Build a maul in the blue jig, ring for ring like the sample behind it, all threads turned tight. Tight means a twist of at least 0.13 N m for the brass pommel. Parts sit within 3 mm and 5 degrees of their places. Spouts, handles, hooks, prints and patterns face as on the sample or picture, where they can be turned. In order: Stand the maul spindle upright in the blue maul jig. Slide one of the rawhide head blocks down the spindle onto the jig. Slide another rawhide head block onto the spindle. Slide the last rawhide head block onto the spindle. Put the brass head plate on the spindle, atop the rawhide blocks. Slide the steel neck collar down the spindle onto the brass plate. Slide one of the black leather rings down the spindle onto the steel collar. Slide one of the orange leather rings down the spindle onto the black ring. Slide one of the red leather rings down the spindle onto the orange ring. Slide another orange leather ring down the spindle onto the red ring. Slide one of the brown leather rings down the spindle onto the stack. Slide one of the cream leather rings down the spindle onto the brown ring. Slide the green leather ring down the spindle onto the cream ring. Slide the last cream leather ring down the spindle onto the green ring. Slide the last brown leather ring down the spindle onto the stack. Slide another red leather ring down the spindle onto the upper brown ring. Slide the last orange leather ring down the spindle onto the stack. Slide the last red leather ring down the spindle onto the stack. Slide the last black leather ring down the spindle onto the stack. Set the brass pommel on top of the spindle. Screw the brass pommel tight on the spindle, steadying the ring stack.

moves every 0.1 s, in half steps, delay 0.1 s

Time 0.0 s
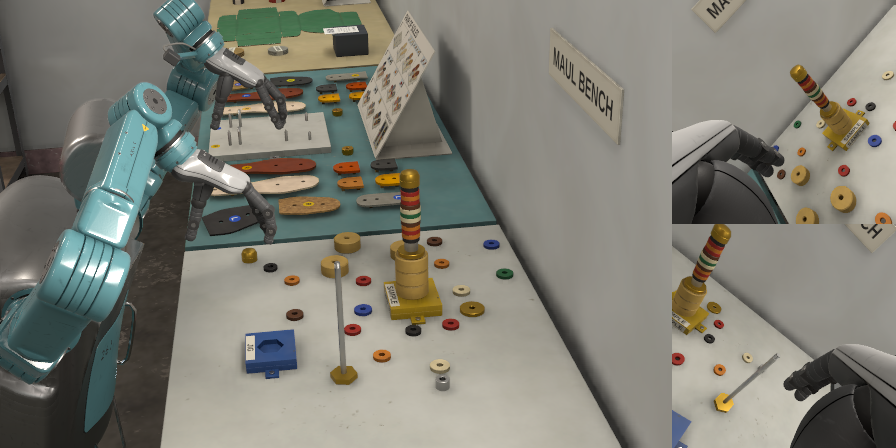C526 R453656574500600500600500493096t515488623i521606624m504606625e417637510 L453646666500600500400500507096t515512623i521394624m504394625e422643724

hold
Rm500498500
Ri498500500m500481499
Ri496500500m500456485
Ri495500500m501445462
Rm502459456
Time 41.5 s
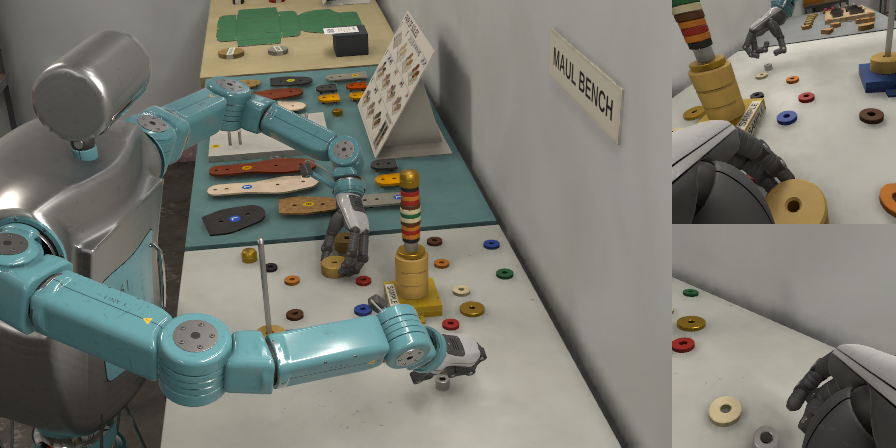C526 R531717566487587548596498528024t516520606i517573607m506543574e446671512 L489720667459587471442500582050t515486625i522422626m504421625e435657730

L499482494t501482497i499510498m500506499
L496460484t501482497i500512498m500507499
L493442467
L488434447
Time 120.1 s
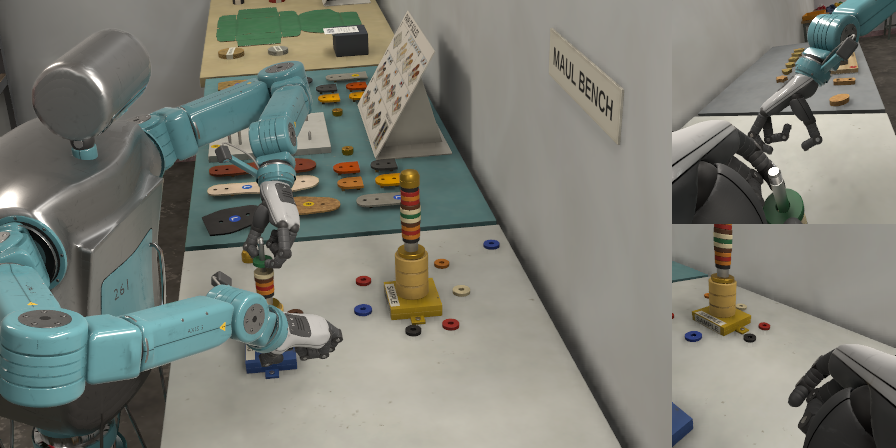C526 R476702558485587548596501528031t516515608i516579608m506543574e413643475 L461682594460586468439501579016t517475607i517433608m507455564e469642702

R500498500
hold
hold
Lt500499499i500504499
L500498500i500502500
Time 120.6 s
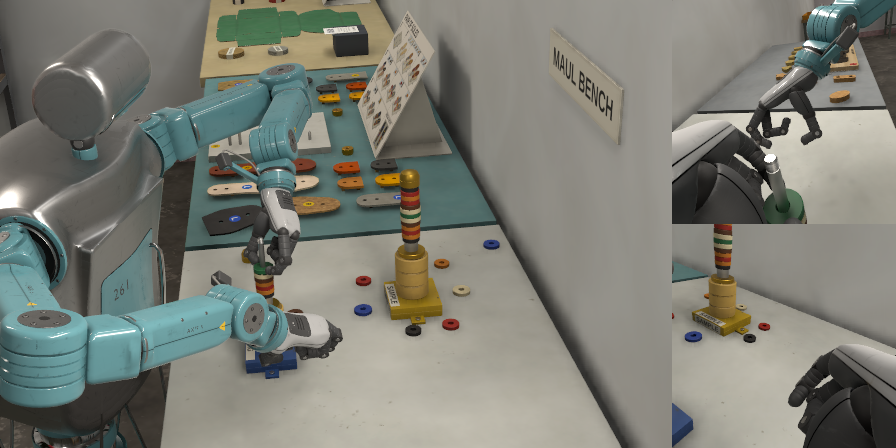C526 R476702558485587548596501528031t516515608i516579608m506543574e412643475 L461684594460586468439501579016t517475607i517433608m507455564e469643703

Lt500501500i500499500
L504498501t500502500
L518498514t500503500i500498499
L534498527i500497500
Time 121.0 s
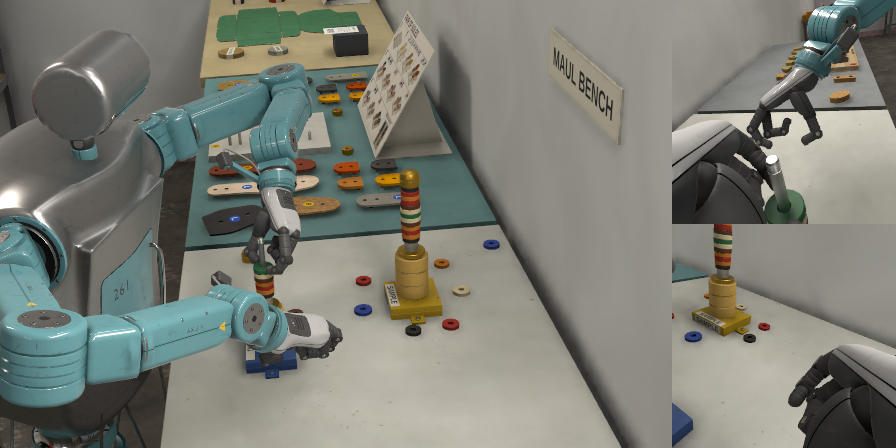C526 R476702558485587548596500528031t516515608i516579608m506543574e412643475 L462684595460586468439501579019t517477607i517432609m507455564e469643703

L545496546500496500500t499505500i499493500m500501503
L549494560500494500500t498509503i498490501m500501505
L549490576500488500500t499506501i499492500m500500506
L547488590500484500500m500500506
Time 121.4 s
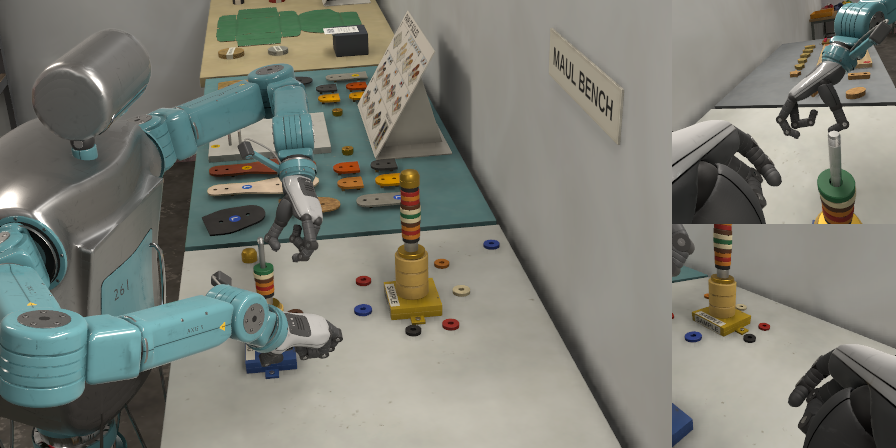C526 R476702558485587548596500528031t516515608i516579608m506543574e412643475 L471683605461586467436501577029t516484608i516423609m507456568e463645711

L544486597500482500500m500500505
L542486597500482500500
L546490594502482500500
L554494593502482500500m500500501
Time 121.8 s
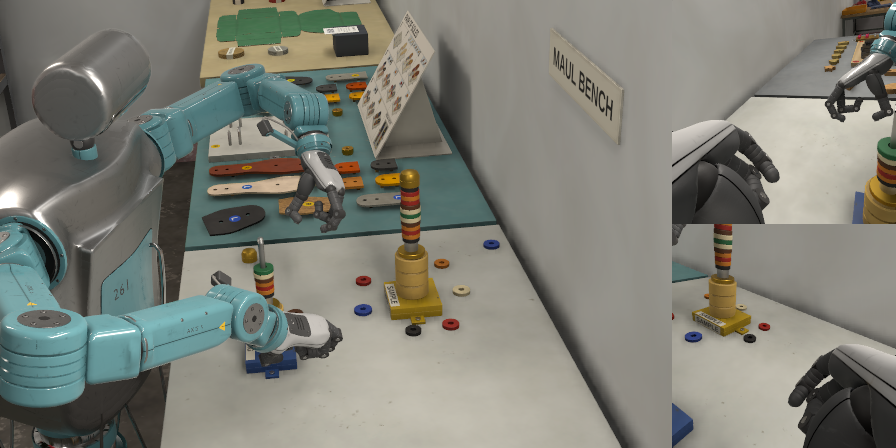C526 R476702558485587548596500528031t516515608i516579608m506543574e412643475 L480680623466586462428502569032t516485608i516421608m507456573e448648724

L561502586502482500500
L568510579500484500500
L576522566500488500500
L585532555502490500500
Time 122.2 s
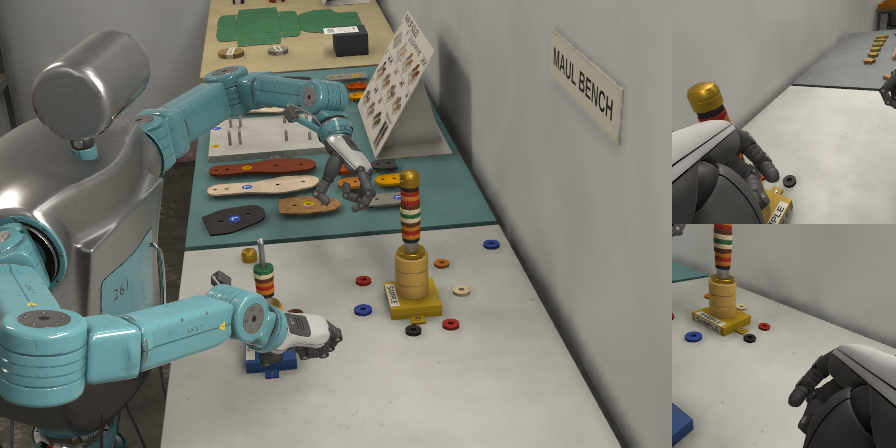C526 R476702558486587548596500528031t516515608i516579608m506543574e412643475 L495681644471586458419502558032t516485608i516421608m507456574e439650729

L588542536502492500500e536498483
L590550521
L592554507
L588560495
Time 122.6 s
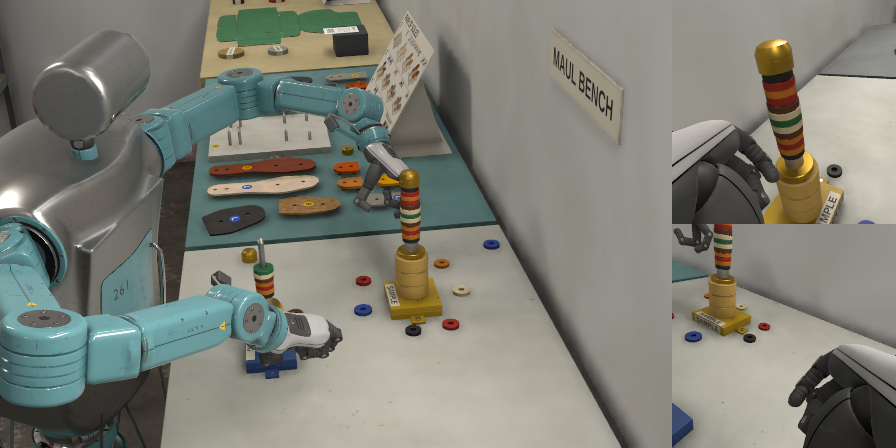C526 R476702558486587548596500528031t516515608i516579608m506543574e412643475 L514690651473586457417501555032t516485608i516421608m507456574e445651725

L587562485502502498500
L586562480502504498500
L583564476500504498500e570526427
L581564476500504500500
